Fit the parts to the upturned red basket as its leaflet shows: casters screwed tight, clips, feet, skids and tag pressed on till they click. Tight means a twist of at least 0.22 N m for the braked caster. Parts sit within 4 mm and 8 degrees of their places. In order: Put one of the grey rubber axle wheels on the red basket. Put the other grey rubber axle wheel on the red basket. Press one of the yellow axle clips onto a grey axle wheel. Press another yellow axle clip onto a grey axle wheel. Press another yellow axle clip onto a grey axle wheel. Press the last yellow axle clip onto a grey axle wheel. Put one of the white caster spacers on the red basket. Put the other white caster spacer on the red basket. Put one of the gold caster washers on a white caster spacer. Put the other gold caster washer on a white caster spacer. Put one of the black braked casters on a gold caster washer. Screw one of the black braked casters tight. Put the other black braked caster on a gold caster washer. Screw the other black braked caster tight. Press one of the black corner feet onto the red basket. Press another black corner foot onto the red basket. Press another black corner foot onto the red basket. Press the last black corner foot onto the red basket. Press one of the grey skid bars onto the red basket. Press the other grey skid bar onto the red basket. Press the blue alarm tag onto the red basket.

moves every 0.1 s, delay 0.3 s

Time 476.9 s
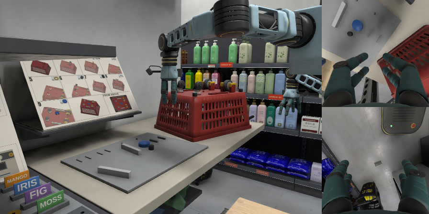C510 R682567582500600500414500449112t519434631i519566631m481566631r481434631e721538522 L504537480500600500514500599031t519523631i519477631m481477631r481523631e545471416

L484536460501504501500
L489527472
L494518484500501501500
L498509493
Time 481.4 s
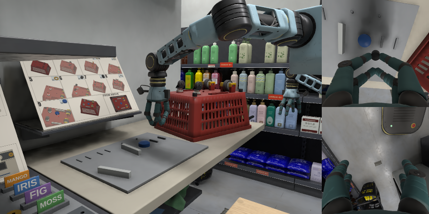C510 R682567582500600500414500449112t519434631i519566631m481566631r481434631e721537522 L494551470500600500559500581013t519514630i519486630m481495627r481505627e544471418

L506472551500542501500
Re500499500 L507474554500542501500e485499537
L508474557500543501500
L508472562500543501500
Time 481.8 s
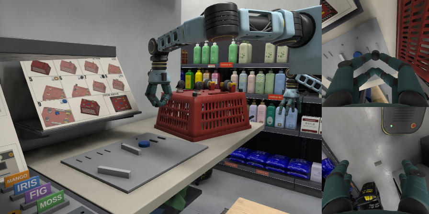C510 R682567582500600500414500449112t519434631i519566631m481566631r481434631e721537522 L495537488499600500592501540013t519514630i519486630m481495627r481505627e539472426

L509472565500542501500
L509474563501536500500
L509479557501529500500
L507486542501518501500
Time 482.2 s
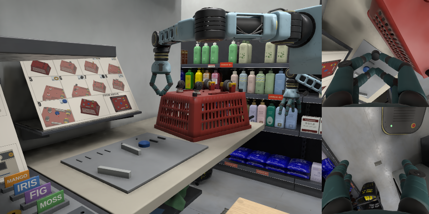C510 R682567582500600500414500449112t519434631i519566631m481566631r481434631e721537521 L497528508498600500599501489013t519514630i519486630m481495627r481505627e534472440

L505494528
L503498514
hold
hold
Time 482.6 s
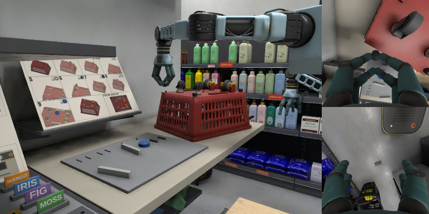C510 R682567582500600500414500449112t519434631i519566631m481566631r481434631e721537521 L500521529499600501588501453013t519514630i519486630m481495627r481505627e532470458

hold
hold
hold
hold
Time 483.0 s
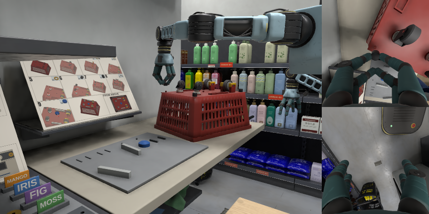C510 R682567582500600500414500449112t519434631i519566631m481566631r481434631e721537521 L500521532498600501587502451013t519514630i519486630m481495627r481505627e532470461

L501500498t500482492i500531482
hold
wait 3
L502504501
L502509503
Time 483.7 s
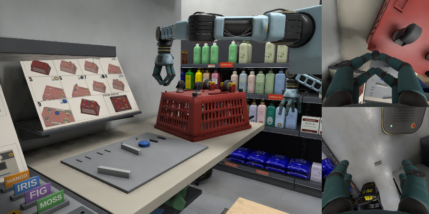C510 R682567582500600500414500449112t519434631i519566631m481566631r481434631e721537521 L500521532498600501587502452013t519514630i519486630m481495627r481505627e532470461

L503513505
L503513505
L502512504500500500500
L502510502
L501509500
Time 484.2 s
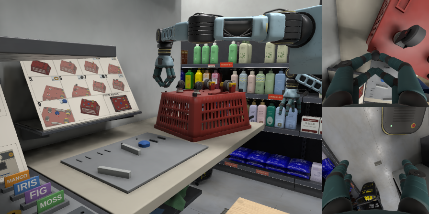C510 R682567582500600500414500449112t519434631i519566631m481566631r481434631e721537521 L501524533498600501587502452013t519514630i519486630m481495627r481505627e532471462

L501508499500500500500
L501508499
L501507500
L501507499
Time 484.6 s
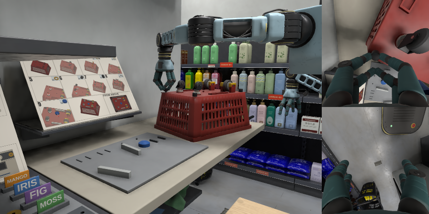C510 R682567582500600500414500449112t519434631i519566631m481566631r481434631e721537521 L501528534498600501587502452013t519514630i519486630m481495627r481505627e532473463

L501505499
L501501499
L501497499
L501497499
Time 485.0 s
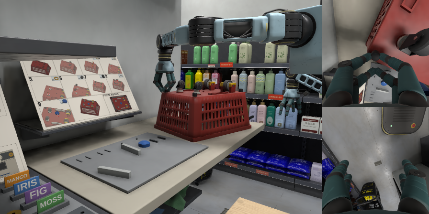C510 R682567582500600500414500449112t519434631i519566631m481566631r481434631e721537521 L501529534498600502587502452013t519514630i519486630m481495627r481505627e532473463

hold
hold
L501498499
hold
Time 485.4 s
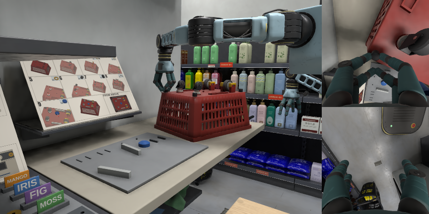C510 R682567582500600500414500449112t519434631i519566631m481566631r481434631e721537521 L501529534499600501587502452013t519514630i519486630m481495627r481505627e532473463

Lt500491497i500517493m500511495r500490495
Lt500499500i500499500m500501500r500501500
Lt500502500i500498500m500498500r500502500
Lt500504500i500496500m500496500r500504500
Lt500507500i500494500m500489501r500509501
Lt500508500i500493500m500487502r500511502
Lt500504500i500495500m500488502r500511503
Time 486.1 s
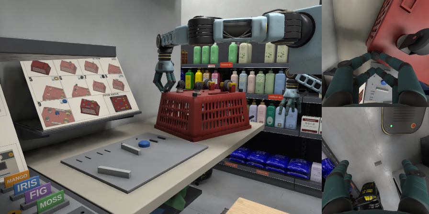C510 R682567582500600500414500449112t519434631i519566631m481566631r481434631e721537521 L501529534498600501587502452016t519516631i519484631m481494628r481508628e532473463

Lm500492502r500508502
L501496499m500495501r500506501
L501490499m500497501r500504501
L499482501t500500501
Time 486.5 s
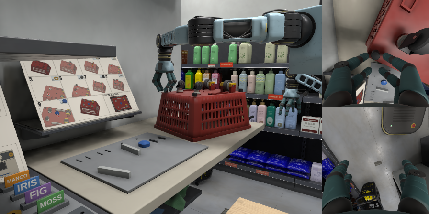C510 R682567582500600500414500449112t519434631i519566631m481566631r481434631e721537521 L501529534498600501587502452030t519524631i519478631m481483630r481517629e532473463

L495473503
Re501500501 L494469504499500499500e502487513
L498470501m500499500
L505478498499500499500
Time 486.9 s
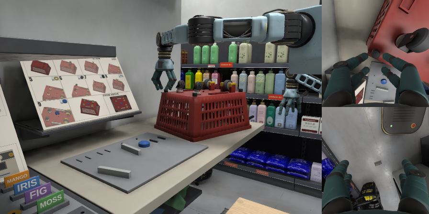C510 R682567582500600500414500449112t519434631i519566631m481566631r481434631e721537521 L501526534498600501587502452030t519523631i519477631m481478631r481522631e532472463

L510490495
L510499494
hold
hold
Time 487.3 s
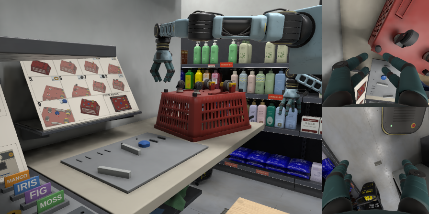C510 R682567582500600500414500449112t519434631i519566631m481566631r481434631e721537521 L500516535500600500587500452030t519523631i519477631m481477631r481523631e533468466

hold
hold
L502499499 B500501500
B499508500
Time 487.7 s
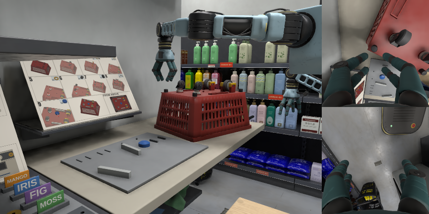C510 R682567582500600500414500449112t519434631i519566631m481566631r481434631e721537521 L502516534500600500587500452030t519523631i519477631m481477631r481523631e532468464

B498522500
B496536500
B495545501
B494549501
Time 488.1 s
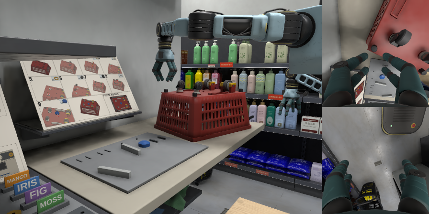C510 R681567582500600499414500449112t519434631i519566631m481566631r481434631e720537521 L502516533500600500588500452030t519523631i519477631m481477631r481523631e532468463

B495547500
B496538500
B497524500
B498510500
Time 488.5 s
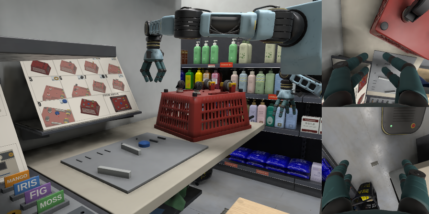C510 R666567570500600500414500448112t519434631i519566631m481566631r481434631e706537510 L486516521500600500588500452030t519523631i519477631m481477631r481523631e517468451

hold
hold
hold
hold
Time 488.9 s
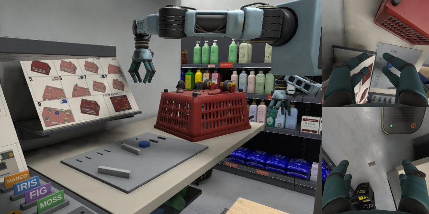C510 R657567563501600500414500448112t519434631i519566631m481566631r481434631e697537503 L477516514500600500588500452030t519523631i519477631m481477631r481523631e508468445

hold
hold
hold
L502499499t500499499m500501500r500499500
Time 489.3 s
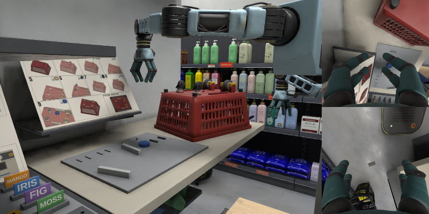C510 R658567563500600500414500448112t519434631i519566631m481566631r481434631e697537503 L478516515500600500588500452030t519523631i519477631m481477631r481523631e508468445

L501502494500498500500i500501500
L500507487500495500500t500499500
L498515475500489500500
L497523463500483500500
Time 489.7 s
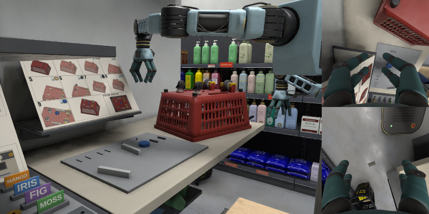C510 R658567563500600500414500448112t519434631i519566631m481566631r481434631e697537503 L478516515500600500588500452030t519523631i519477631m481477631r481523631e508468444

L496531450500474500500
L495536441500467500500
L495539437500461500500
L494539436500458499500
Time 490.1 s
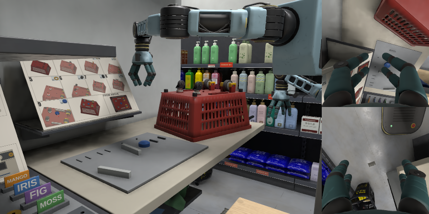C510 R657567563500600500414500448112t519434631i519566631m481566631r481434631e697537503 L477521508500600500593500462029t519522631i519478631m481478631r481522631e508470437

L495539436500457499500
L495540437500458499500
L495541436500459500500
L494540437500462500500
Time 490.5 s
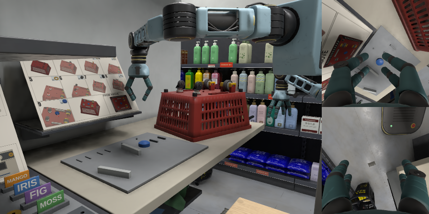C510 R657567563500600500414500448112t519434631i519566631m481566631r481434631e697537503 L474534487499600500600501505028t519522631i519478631m481478631r481522631e510473419

L495537443500469500500
L496533452500477500500
L498526466500486501500
L499519479
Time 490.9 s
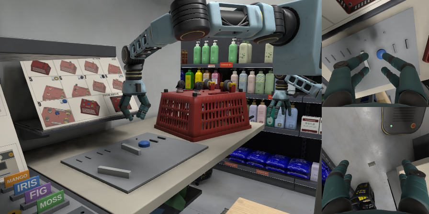C510 R657567563500600500414500448112t519434631i519566631m481566631r481434631e697537503 L472549464500600500585500553028t519522631i519478631m481478631r481522631e516473405

L500510490
hold
hold
hold
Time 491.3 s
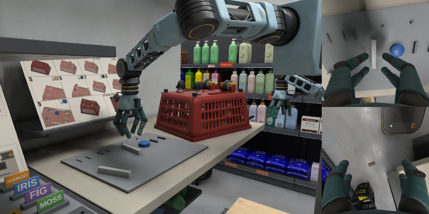C510 R657567563500600500414500448112t519434631i519566631m481566631r481434631e697537503 L470559451500600501572500570028t519522631i519478631m481478631r481522631e518472401

hold
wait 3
L502498500
hold
hold
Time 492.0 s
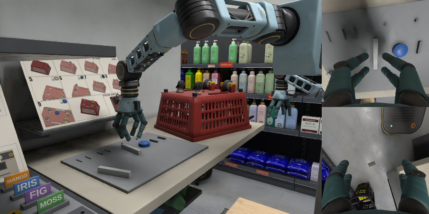C510 R657567563500600500414500448112t519434631i519566631m481566631r481434631e697537503 L470561450500600500572500570028t519522631i519478631m481478631r481522631e519472401

hold
L501506501
L501513501
L501519500
L501521500
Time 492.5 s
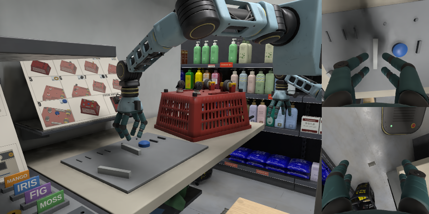C510 R657567563500600500414500448112t519434631i519566631m481566631r481434631e697537503 L470560450500600500572500570028t519522631i519478631m481478631r481522631e519472400

L502520499
L501516499500500500500
L501510500
hold
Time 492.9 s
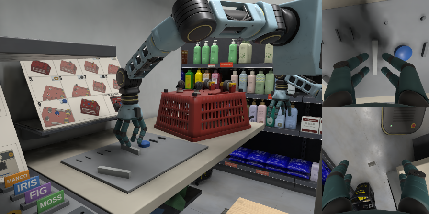C510 R657567563500600500414500448112t519434631i519566631m481566631r481434631e697537503 L470567450500600500572500570028t519522631i519478631m481478631r481522631e517473403

L501501500
Lt500494500i500504500m500504500r500496500
hold
Li500504500m500504500r500496500
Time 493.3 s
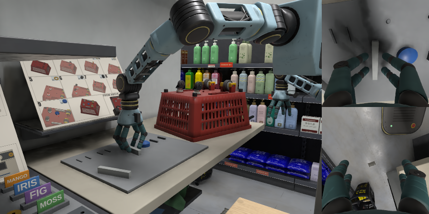C510 R657567563500600500414500448112t519434631i519566631m481566631r481434631e697537503 L470571450500600500572500570028t519522631i519478631m481478631r481522631e516474405

Lt500494499i500504500m500504500r500496500
Lt500494500i500504500m500504500r500496500
Li500504500m500504500r500496500
Lt500497500i500504500m500504500r500496500
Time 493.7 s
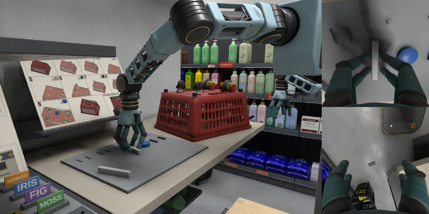C510 R657567563500600500414500448112t519434631i519566631m481566631r481434631e697537503 L470571450500600500572500570019t519516631i519481631m481481631r481518631e516474405

Lt500500499i500499500m500504500r500496500
Lm500500501r500496500
Lt500489495i500515494m500514494r500486494
Lt500479490i500530484m500529484r500473484
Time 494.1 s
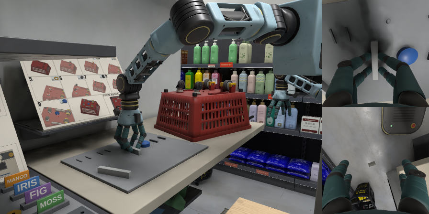C510 R657567563500600500414500448112t519434631i519566631m481566631r481434631e697537503 L470571450500600500572500570012t519512631i519484631m481485631r481514631e516474405

Lt500472483i500541472m500540470r500462471
Lt500474484i500539473m500539472r500464473
Lt500475485i500538474m500538473r500465475
L502497500t500476486m500537474r500466476
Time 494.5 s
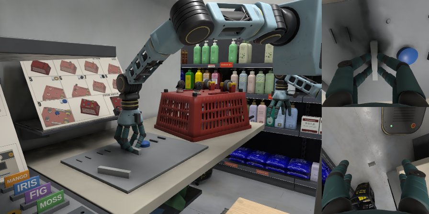C510 R657567563500600500414500448112t519434631i519566631m481566631r481434631e697537503 L470571450500600500572500570008t519509630i519485630m481487631r481511630e516474405

L502492501
L505485503
L514475509500497500500
L525467517500493500500
L537458526500488500500e509494484
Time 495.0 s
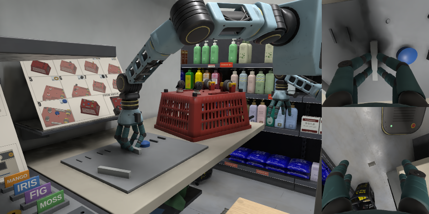C510 R657567563500600500414500448112t519434631i519566631m481566631r481434631e697537503 L470570450500600500572500570007t519509630i519486630m481487630r481510630e516474405

L545453532500483500500e509495485
L550450535500479500500e507497489
L552450536500477500500e502498495
L553450537500475500500e499500501
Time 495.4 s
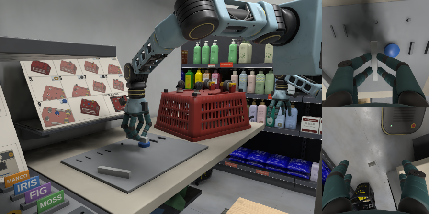C510 R657567563500600500414500448112t519434631i519566631m481566631r481434631e697537503 L477560456500600500567500575007t519509629i519486630m481487630r481510630e519472400

L553451537500473501500
L554451537500472501500
L555452537500471500500
L557454537500471500500
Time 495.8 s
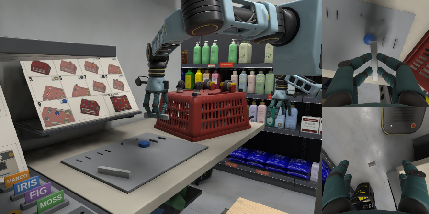C510 R657567563500600500414500448112t519434631i519566631m481566631r481434631e697537503 L494543468498600501545500590007t519509629i519486630m481487630r481510630e521471397

L559457536500471500500
L561460536500472500500
L564465536499472500500m500536475r500467477e480494561
L565472539499473500500e483490574
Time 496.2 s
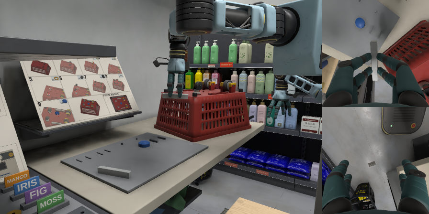C510 R657567563500600500414500448112t519434631i519566631m481566631r481434631e697537503 L513526481496600500511500599007t519509629i519486630m481487630r481510630e516471404

L565480543499474501500
L563492548499476500500
L559503551499478500500
L552514549500481500500
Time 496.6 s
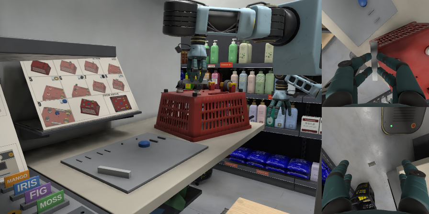C510 R657567563500600500414500448112t519434631i519566631m481566631r481434631e697537503 L534514494495600499478500597007t519509629i519486630m481487630r481510630e509469425

L542520543500485500500
L529520531
L517517519501496499500
L508511508
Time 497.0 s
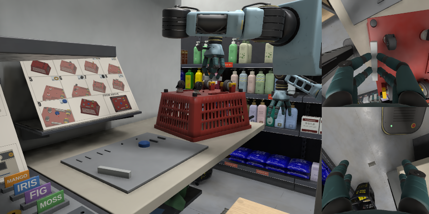C510 R658567563500600500414500448112t519434631i519566631m481566631r481434631e697537503 L555513511494600495452501588007t519509629i519486630m481487630r481510630e510468454

L503505502
hold
hold
hold
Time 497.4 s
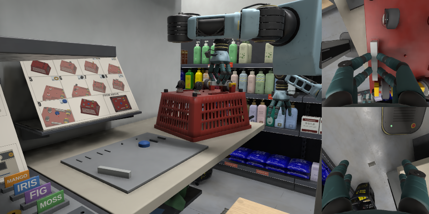C510 R658567563500600500414500448112t519434631i519566631m481566631r481434631e697537503 L562519520495600495446501584007t519509629i519486630m481487630r481510630e514470466

hold
hold
L500500498
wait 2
L500500499
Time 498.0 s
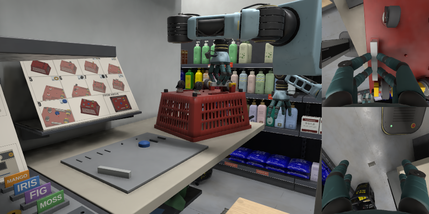C510 R658567563500600500414500448112t519434631i519566631m481566631r481434631e697537503 L563520520495600496446501584007t519509629i519486630m481487630r481510630e514470466

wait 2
L501504499499500502500
L501508500498501504500
L501512500496502507500
L501514500495502509500
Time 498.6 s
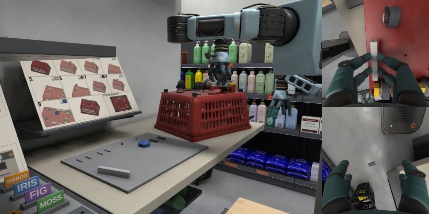C510 R658567563500600500414500448112t519434631i519566631m481566631r481434631e697537503 L562520520495600496446501584007t519509629i519486630m481487630r481510630e514470465

L501513500
L501511499498501504500e504500508
L500510499
L500509498
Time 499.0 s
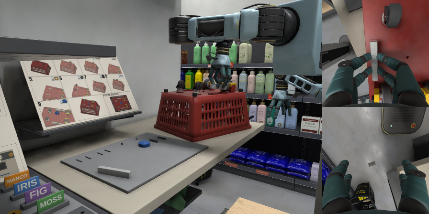C510 R658567563500600500414500448112t519434631i519566631m481566631r481434631e697537503 L562524520488599492447501585007t519509629i519486630m481487630r481510630e516471469

L500509499
L500510499i500539472r500467478
hold
Lt500474484m500538474r500464475
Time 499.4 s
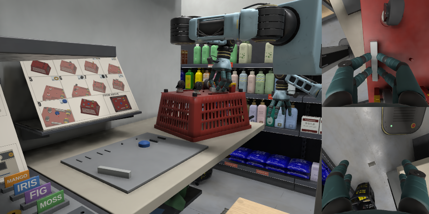C510 R658567563500600500414500448112t519434631i519566631m481566631r481434631e697537503 L562527520485598490448500585007t519509630i519486630m481487630r481510629e517471471

L501503500499500502500
L501499500
L501499500
Li500539472m500538473r500464474
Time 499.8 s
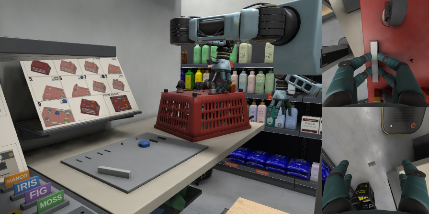C510 R658567563500600500414500448112t519434631i519566631m481566631r481434631e697537503 L562528520486599491447500585007t519509630i519486630m481488629r481511629e516472470

hold
L501501499
hold
L500500499500500500500
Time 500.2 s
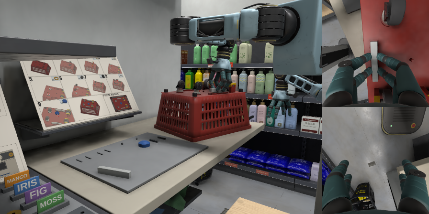C510 R658567563500600500414500448112t519434631i519566631m481566631r481434631e697537503 L562527520485598491447500585007t519509630i519486630m481488630r481511629e517472471

hold
hold
hold
L500500499500500500500
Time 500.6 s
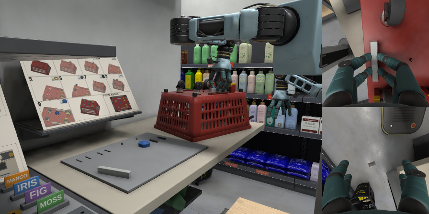C510 R658567563500600500414500448112t519434631i519566631m481566631r481434631e697537503 L562527520485598491447500585007t519509630i519486630m481488630r481511629e517471471

hold
hold
hold
L500500499500500500500
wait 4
Lt500485492i500524487m500524487r500478488
Lt500499499i500502499m500502499r500498499
Lt500502500i500498500m500498500r500502500
Lt500504500i500496500m500496500r500504500
Lt500508500i500494500m500494500r500507500
Lt500510501i500493500m500492501r500509501
Lt500507501i500497500m500495501r500506501
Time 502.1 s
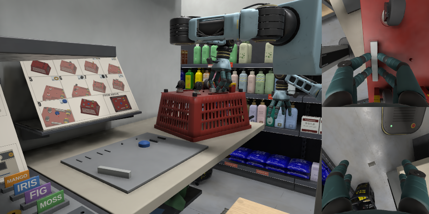C510 R658567563500600500414500448112t519434631i519566631m481566631r481434631e697537503 L562527520486599491447501585011t519511630i519484631m481486630r481512630e516472470

Lm500498501r500503501
L501498499r500501501
L501496499500500501500
L501493499502500498500
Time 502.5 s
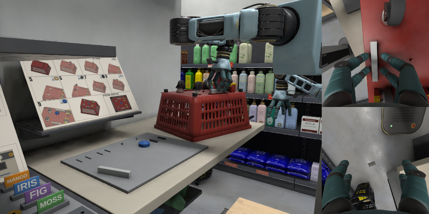C510 R658567563500600500414500448112t519434631i519566631m481566631r481434631e697537503 L562527520486599491447501585026t519520631i519478631m481479631r481520630e516472470

L500491497507500490500
L500490496510500485500t499496500i500504500m500505500r500495500
hold
L499497497504500494500t500495500m500505500r500495500
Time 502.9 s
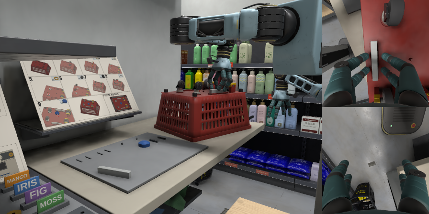C510 R658567563500600500414500448112t519434631i519566631m481566631r481434631e697537503 L562526520486599491447500585026t519521631i519479631m481479631r481521631e516471470

Lt500495500i500504500m500505500r500495500
L501500500t500496500i500504500m500505500r500495500
Lt500495500i500504500m500505500r500495500
Lt500495500i500504500m500505500r500495500
